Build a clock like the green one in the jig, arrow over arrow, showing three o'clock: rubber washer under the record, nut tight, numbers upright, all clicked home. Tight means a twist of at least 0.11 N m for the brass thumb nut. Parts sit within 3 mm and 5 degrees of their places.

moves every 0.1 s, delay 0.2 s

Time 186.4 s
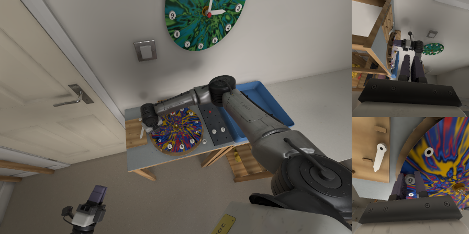C559 R475667322499600500579500561022e553600337 L432644252521498598500400498008e394592152 E457559

hold
R500494500
R501482500
R510473501e511484507
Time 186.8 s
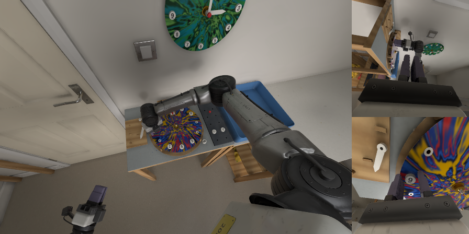C559 R475667322499600500579500561034e553600337 L432644252521498598500400498008e394592152 E457559

R525471502e525481509
R540478502
R550489502
R554498502500501499500
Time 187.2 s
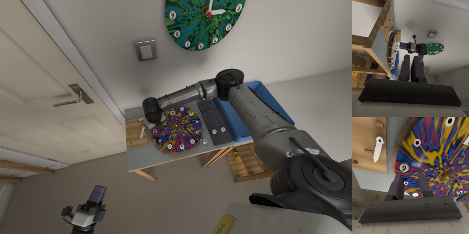C559 R482656323499600501579500561034e558594339 L432644252521498598500400498008e394592152 E457559

R555501502
R554500502
R554500502
R554500502
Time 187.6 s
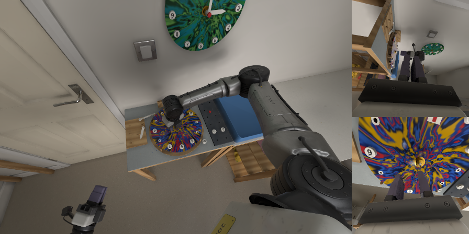C559 R504655324500600501580500560034e580590340 L432644252521498598500400498008e394592152 E457559

R554500502499501499500
R555501503
R554500503
R554500502
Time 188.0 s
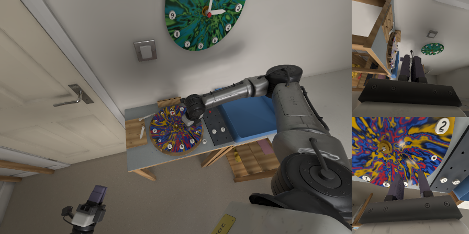C559 R528655325500600500580500560034e603586335 L432644252521498598500400498008e394592152 E457559

R554500502
R554500502
R554500502
R552506502500501500500
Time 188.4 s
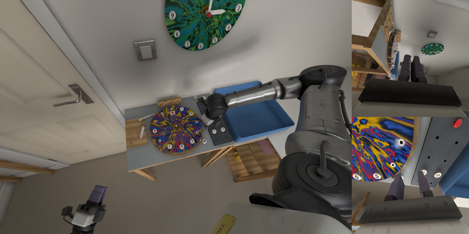C559 R551655326500600500580500560034e624578325 L432644252521498598500400498008e394592152 E457559

R548515502
R536523502
R519527501
R505522500500500499500
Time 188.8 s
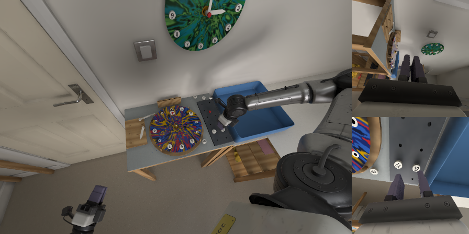C559 R572659326500600500581500559034e638569312 L432644252521498598500400498008e394592152 E457559

R500511500
hold
hold
hold
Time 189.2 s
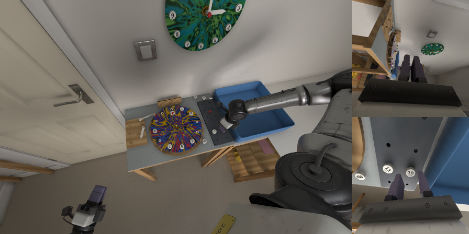C559 R575666327501600500581499559034e638570312 L432644252521498598500400498008e394592152 E457559

R499508500500500501500
R500516500
R500517500
R500513501
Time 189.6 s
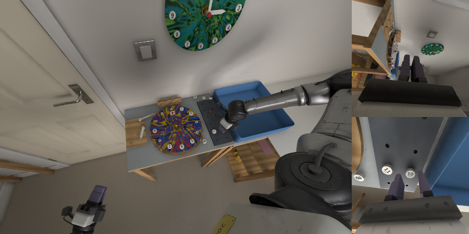C559 R575668327500600500581500559034e637570313 L432644252521498598500400498008e394592152 E457559

R500507500
hold
hold
hold
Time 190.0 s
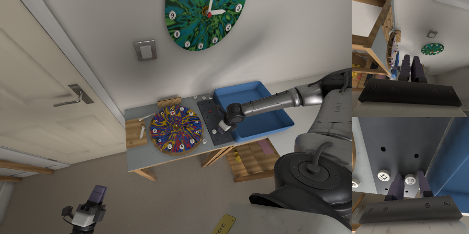C559 R575673327500600500581500559034e635573315 L432644252521498598500400498008e394592152 E457559

R500500501500500500466
hold
R500500500
hold
hold
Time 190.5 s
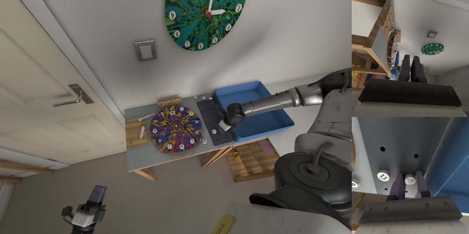C559 R575673327500600500581500559024e635573315 L432644252521498598500400498008e394592152 E457559

hold
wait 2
R500488500
R498475500
R491463501e510491490
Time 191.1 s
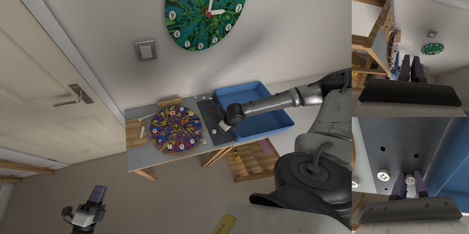C559 R575673327500600500581500559022e635573315 L432644252521498598500400498008e394592152 E457559

R481461503500501500500e505496496
R465472505
R452487506500501500500
R444497506500501500500
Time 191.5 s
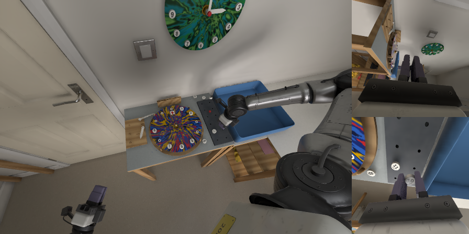C559 R569657328500600500581500558021e638569312 L432644252521498598500400498008e394592152 E457559

R444499506e456520534
R445500507500501501500
R445500508500502501500
R446501506
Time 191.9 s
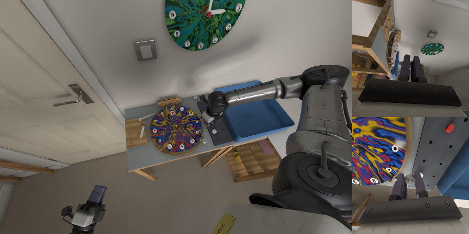C559 R547656330500600500582500557021e625578324 L432644252521498598500400498008e394592152 E457559

R446500506500501500500
R445500506
R445500507501501500500e447509516
R445500506
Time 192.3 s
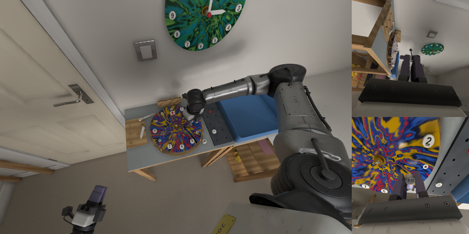C559 R524656333500600500583500555021e604585335 L432645252521498598500400498008e394592152 E457559

R446499507500501500500
R446500506500501500500
R446500506500502501500
R446502506
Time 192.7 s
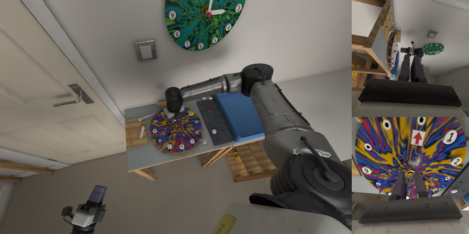C559 R500656336501600500584500554021e582589340 L432644252521498598500400498008e394592152 E457559

R450505506
R465513505501500500500
R482520503
R495516501
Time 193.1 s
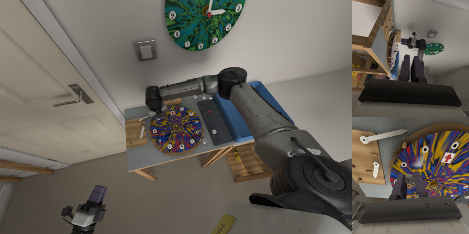C559 R478657338500600499585500553021e560592340 L432644252521498598500400498008e394592152 E457559

R500506500
hold
hold
hold
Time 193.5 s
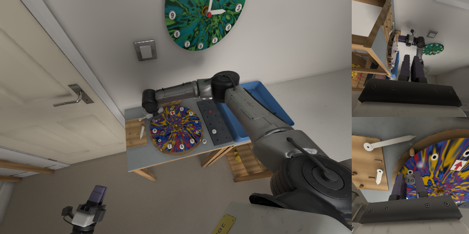C559 R476662339500600500585500553021e555595338 L432644252521498598500400498008e394592152 E457559

R500507500e498499500
R499514500
R499514500
R500511499
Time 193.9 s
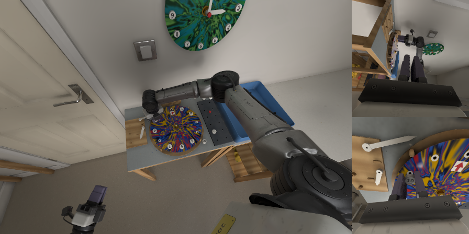C559 R476664339500600500585500553021e554595338 L432644252521498598500400498008e394592152 E457559

R501509500
R500508501
R500507500500501500500
hold
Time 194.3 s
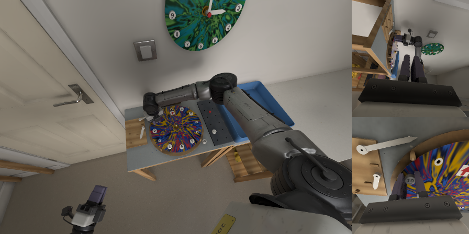C559 R475668338500600500585500553021e553597337 L432644252521498598500400498008e394592152 E457559

R501503500
R501499500
hold
R500498500
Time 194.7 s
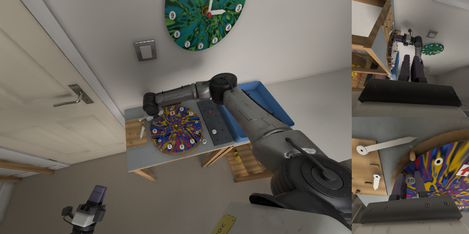C559 R475668339500600500585500552021e554597337 L432644252521498598500400498008e394592152 E457559

hold
R500499501
hold
hold
R500499500500500500512
